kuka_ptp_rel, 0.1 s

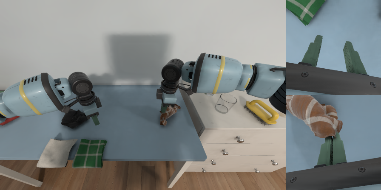R joints 123 24 -102 86 100 -79 -30, 549 -99 948, 0 5 -100, -100 0 0, 2. L joints 108 44 -87 98 85 -89 -7, 522 232 908, -1 1 -100, 87 49 -1, 40. Torso joints 422. Base. Head 0 40. Camera 191 0 1340, 77 0 -64, 0 -100 0

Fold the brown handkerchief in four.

R: PTP_REL {A1 0.46, A2 0.46, A3 1.31, A4 0.13, A5 0.98, A6 -0.25, A7 -0.20}
R: GRIP(0.2)
